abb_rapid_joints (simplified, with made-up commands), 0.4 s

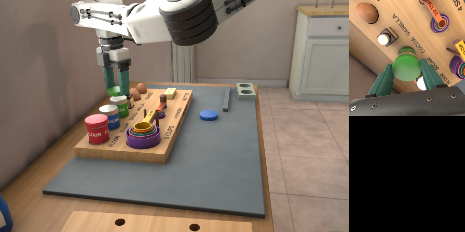R joints -41 63 82 77 -62 -91 -94, 863 -19 132, 0 0 -100, -87 50 0, 58. Torso joints 527. Base. Camera 502 810 436, 20 -89 -41, -98 -20 -4
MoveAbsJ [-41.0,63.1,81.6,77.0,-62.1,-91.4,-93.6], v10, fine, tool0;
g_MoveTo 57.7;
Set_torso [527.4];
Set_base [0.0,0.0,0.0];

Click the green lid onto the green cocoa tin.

MoveAbsJ [-40.8,61.7,82.1,75.6,-60.8,-90.0,-92.7], v50, fine, tool0;
g_MoveTo 50.6;
